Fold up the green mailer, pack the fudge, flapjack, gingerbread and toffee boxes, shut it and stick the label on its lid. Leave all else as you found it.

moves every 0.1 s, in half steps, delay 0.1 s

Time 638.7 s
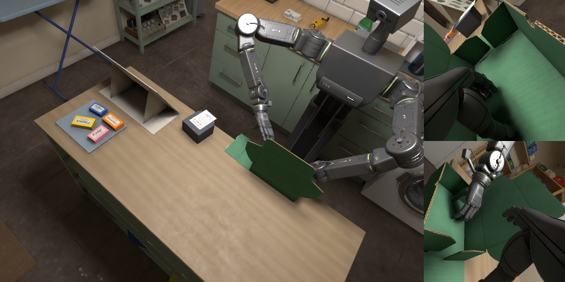C554 R583735434482589458535466413081t513469589i518611590m504611591r489611587l474605570e561661532 L618766394497600496589501455058t513497605i518427605m503426605r489425602l476423591e685665374

R453548609496548524500e547560614 Lt500496500i500500501m501500500
R481568605497544516500e542554582 Lt500496500i500499500
R506582603500536502500e532542553 Lt500497500m500499500
R522592600501528490500e525532538
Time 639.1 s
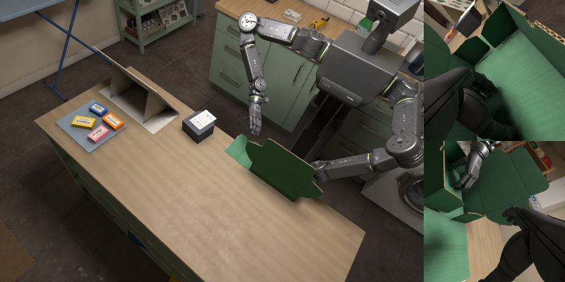C554 R575743451463585462516466407081t513469589i518610590m504610591r489611587l474605570e568670547 L618766395497600496589501455058t513497604i518427605m504426605r489425602l476423591e685665374

R530598601502522480500e518526526 Lt500498500
R534602601502520476500e515528517
R536602599502520474500
R533606585500516478500
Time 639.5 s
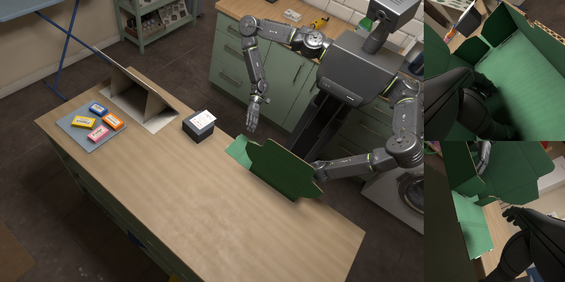C554 R580759468467588467500465406081t513469589i518610590m504610591r489611587l474605570e570675551 L618766395497600496589501455058t513497604i518427605m503426605r489425602l476423591e685665374

R523612562497510486500
R515618537493504493500e496580454 Li500499501
R508622523490502497500e501592444
R507602515492500499500
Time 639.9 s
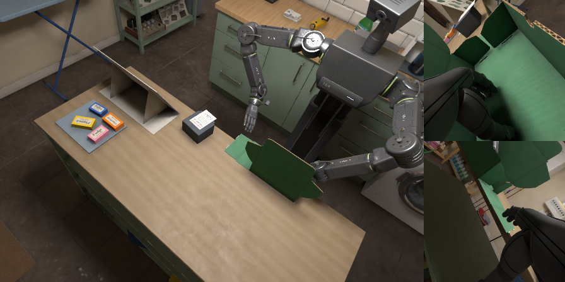C554 R583777478472590466492463408081t513469589i518610590m504610591r489611587l474605570e570686544 L618766395497600496589501455058t513497604i517427605m503426605r489425602l476423591e685666374

R505564508
R504530502498500500500 Lt500498501
hold
hold
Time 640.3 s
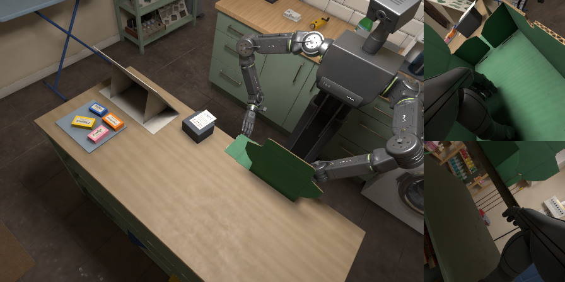C554 R584788479472589463492460409081t513469589i518610590m504610591r489611587l474605570e570693540 L618766395497600496589501455058t513497604i517427605m503426605r489425602l476423591e685666374

hold
R490500481
R479500462
R470500445
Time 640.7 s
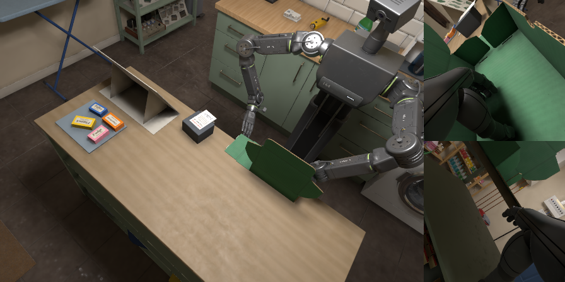C554 R583788478472589463492460409081t513469589i518610590m504610591r489611587l474605570e570693539 L618766395497600496589501455058t512497605i517427605m503426605r489425602l476423591e685665374

R469498439
R472494444
R476488450
R485476463
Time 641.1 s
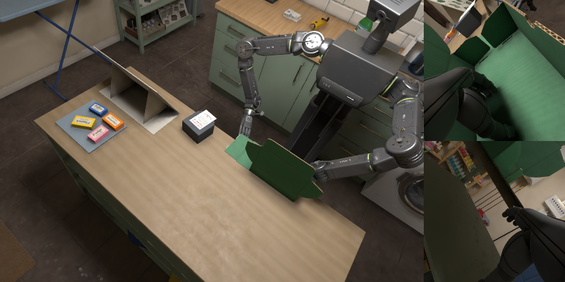C554 R578788469472589463492460409081t513469589i518610590m504610591r489611587l474605570e569693536 L618766395497600496589501455058t513497605i517427605m503426605r489425602l476423591e685665374

R490470475
R495474488
R498484494
hold
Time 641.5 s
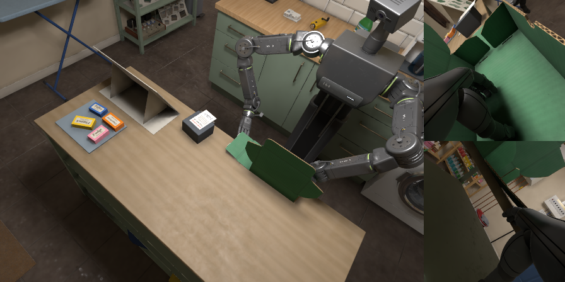C554 R577784465472589463492460409081t513469589i518610590m504610591r489611587l474605570e568691537 L618766395497600496589501455058t513497605i517427605m503426605r489425602l476423591e685665374

hold
Rm499501499
hold
R500490498t500505505i500494505m499495504r500495505l502495506
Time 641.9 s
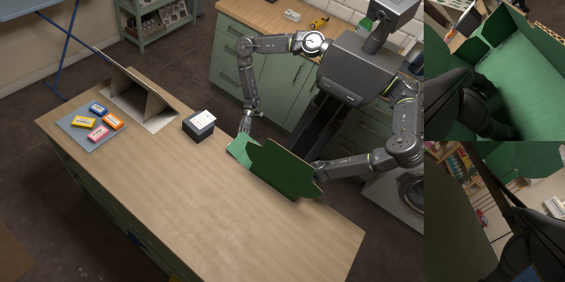C554 R577783465472589463492460409081t513469589i518610590m504610591r489611587l474605570e568691537 L618766395497600496589501455058t513497605i517427605m503426605r489425602l476423591e685665374

R500472498t500510509i500488509m500489509r500489509l502490510
R498454496t500511509i500487509m500488509r500489509l502489510e495468518
R498444496t500509506i500487508m500488508r500488508l501489509
R500438496498500500500i500488507m500488507r500488507l500490508
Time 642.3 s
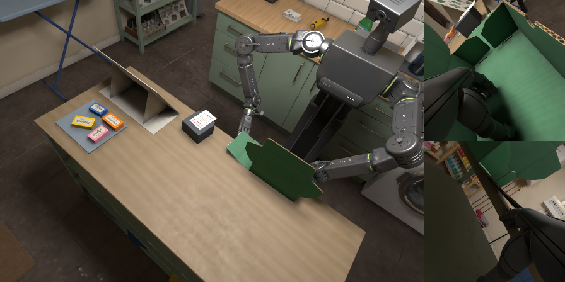C554 R576779465472589464492460409081t512478597i518599598m503599600r489601596l476594581e568687540 L618766395497600496589501455058t513497605i517427605m503426605r489425602l476423591e685665374

R502432496496500500500t500504502i500490506m500488505r500488505l500490507
R504424494494498498500t500505503i500490504m500488503r500488503l500491505
R506420495492498495500t500506504i500489502m500489501r500490501l501491504
R513420489490496495500t500508504i500490501m500489500r500488500l500491504
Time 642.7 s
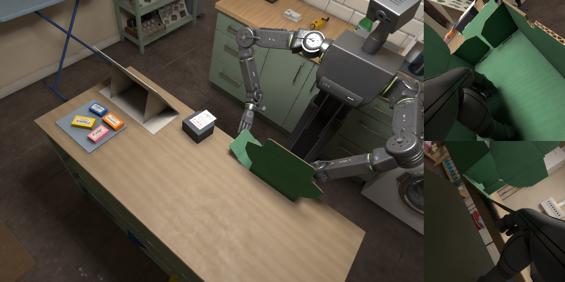C554 R577768465473588462492458409081t512484601i518586605m503584606r489586602l477582589e569680546 L618766395497600496589501455058t513497605i517428605m503426605r489425602l476423591e685665374

R524422482489496493500t500509503i500489500m500489499r500488500l500492503
R533426471489496493500t500513502i500491499m500496499r500495500
R541430461489496491500t500510501i500496500m500496500r500495500
R550436454487496489500t500511500i500497500r500497500
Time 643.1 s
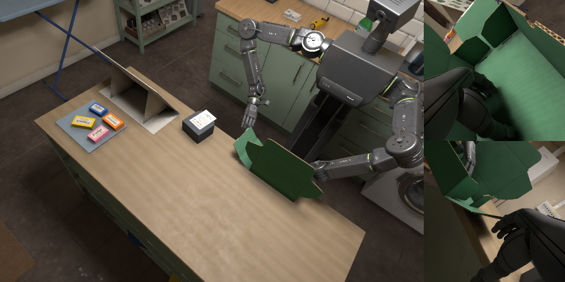C554 R580755462476587456492454412063t512497605i518572605m503573605r489575602l477574592e570676550 L618766395497600496589501455058t513497605i517428605m503426605r489425602l476423591e685665374

R554442448487496489500t500501500i500498500
R559452445487498491500t500505501i500496500m500497500
R563464439487498491500t500510500i500495499m500496499e480526454
R567472437485500493500t501512500i500496500e477538438
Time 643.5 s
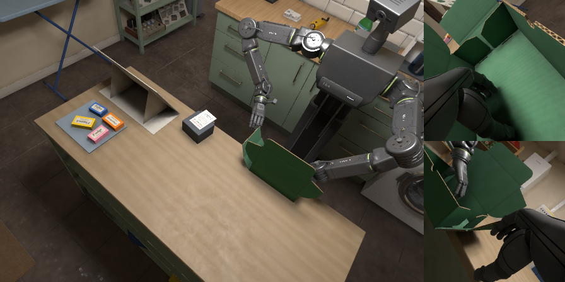C554 R589746453482585450491448415053t512503605i518567605m503570605r489572602l477573592e569678547 L618766395497600496589501455058t512497605i517428605m503426605r489425602l476423591e685665374

R569480435485500493500t501509500
R567488439486500495500t500498500i500507501m500503501
R561500443486500495500i500509500
R552508448486500497500i500509500
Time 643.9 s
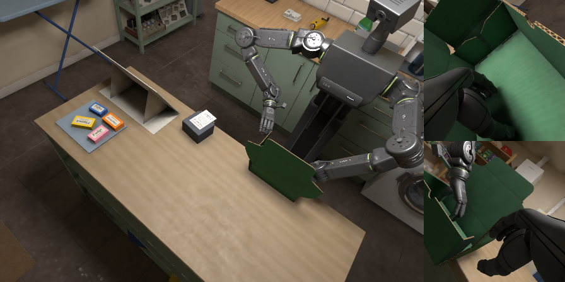C554 R599743443485581443488442420044t513511605i518566606m503569605r489572602l477573592e566685535 L618766395497600496589501455058t513497605i517427605m503426605r489425602l476423591e685665374

R544514453488496499500i500506500m500501500
R533518459490486501500i501506500
R523518466492476501500 Lt500497500
R512520473500472504500
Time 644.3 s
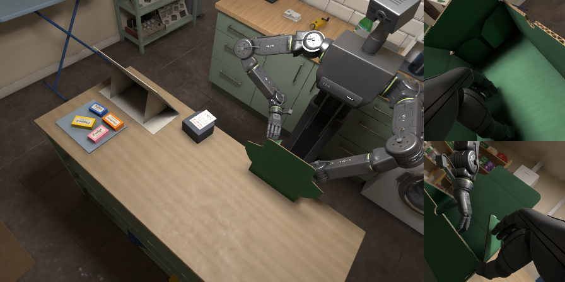C554 R606745436487577437491436424051t513508605i517573605m503571606r489572602l477573592e565692528 L618766395497600496589501455058t513497605i517428605m503426605r489425602l476423591e685665374

R506520478511474507500i502500500 Li500499500
R503520484521476508500e488478479
R503520486527480510500i501498500 Lt500498500i500499500
R505520488531482511500t500502499i500499500m500499499r500496500l500496500
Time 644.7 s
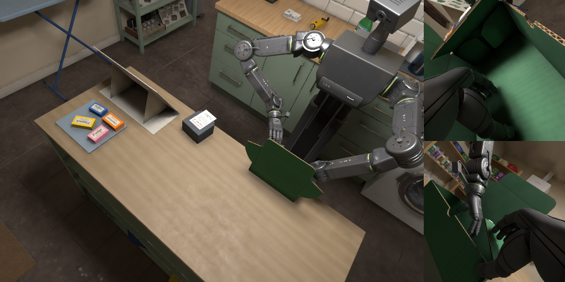C554 R607748433494580440504440420052t513508605i518575605m503571606r489572602l477573592e564689525 L618766395497600496589501455058t512497604i517427605m503426605r489425602l476423591e685665374

R505520488535482513500t500507499i500496500m500497499
R507520489539482513500
R507520491541482513500t500507500i500495500m500496500r500496500l500497499
R509520491543482514500t500506500i500495500m500496500r500496500l500496500
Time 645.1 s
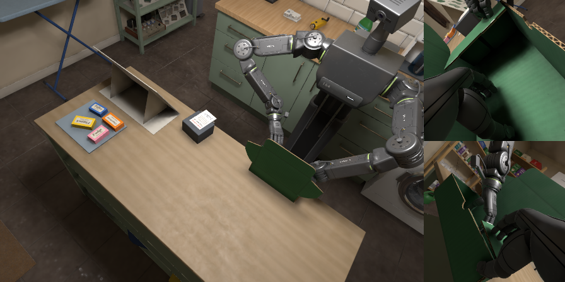C554 R608752432493589456516457411046t513512604i518572605m503569604r489568602l477569592e561685518 L618766395497600496589501455058t512497604i517427605m503425605r489425602l476423591e685665374

R507520491543482514500t499504500r500496500
R503520492541486513500m501496500r500496500l500497500
R498520494537494511500t499501500l500497500e497468434
R494518500533500511500t499500500e500480452 Lt500499500i500499500
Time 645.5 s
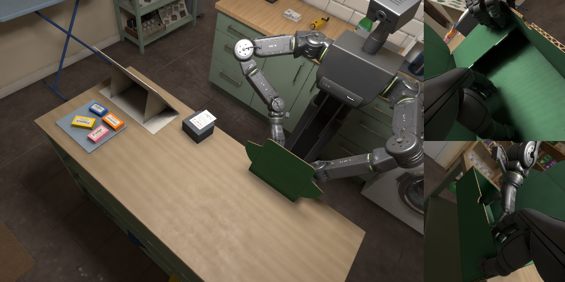C554 R609755431490597476526479406039t514515604i518567605m503566604r489563602l477564592e560678506 L618766395497600496589501455058t513497604i517427605m503425605r489425602l476423591e685665374

R492518503529500510500t499499500r501500500e501490468
R487516509527494508500i500501500e500486478
R485514513527488508500e499484484
R485512515524478506500t499499500r499500500e498482494
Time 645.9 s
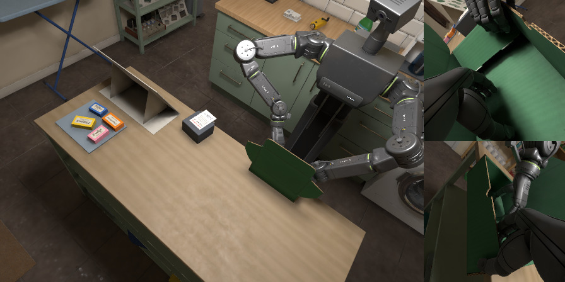C554 R608757432485598491529496404039t514514604i518568605m504564605r490564602l477563592e560675502 L618766394497600496589501455058t513497604i517427605m503425605r489425602l476423591e685665374

R483510513514468505500t499495500i500502500m500503501r499503500l500502500e498484506
R485508507504460500500m500507501r499505500l500510500e497482508
R486506501498454498500t499501500i500499500m500499500r500500501l501500500e498480506
R486506495496452496500t500497500i500501500m499504500r500503500l501505500e498474494
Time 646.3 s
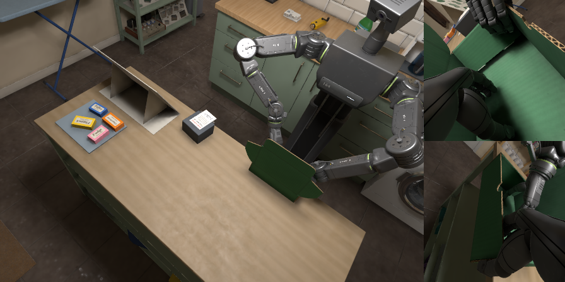C554 R605759434484599495545503411046t513511604i518569605m504569605r489569602l476569592e559673503 L618766394497600496589501455058t513497604i517427605m503425605r489425602l476423591e685665374

R489504491494452496500t500497500m499503500l500504499
R491504491496460498500r500504500l500505499
R493502493496474498500i500501500r500501500l500503499
Rl500501500
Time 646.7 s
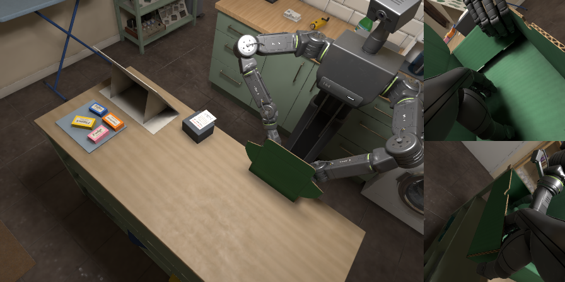C554 R604759433487599489566500425051t513508604i518571605m503572605r489572602l477572592e559667499 L618766394497600496589501455058t513497604i517427605m503425605r489425602l476423591e685665374

R498500500500496500500
hold
Rm500499500
R498502498t500503500m501500500r500497500l500497500
